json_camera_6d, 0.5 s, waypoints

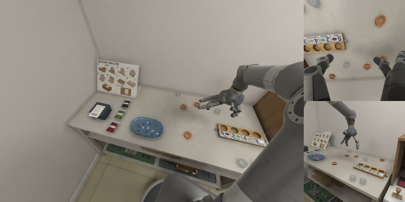R 431 62 704, 3 64 77, -92 -29 27, 122, tips 0 -76 176, 30 123 158, 0 70 178, -30 123 158. Base. Camera 764, 0 -68 -73
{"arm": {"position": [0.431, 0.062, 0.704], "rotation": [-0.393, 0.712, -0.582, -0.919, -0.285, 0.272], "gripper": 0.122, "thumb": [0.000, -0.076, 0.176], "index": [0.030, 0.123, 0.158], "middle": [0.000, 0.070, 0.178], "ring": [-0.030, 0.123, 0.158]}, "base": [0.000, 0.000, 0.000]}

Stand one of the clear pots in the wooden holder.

{"arm": {"position": [0.377, 0.008, 0.803], "rotation": [-0.279, 0.793, -0.541, -0.959, -0.208, 0.191], "gripper": 0.087, "thumb": [0.000, -0.062, 0.175], "index": [0.030, 0.125, 0.158], "middle": [0.000, 0.047, 0.178], "ring": [-0.030, 0.125, 0.158]}, "base": [0.000, 0.000, 0.001]}
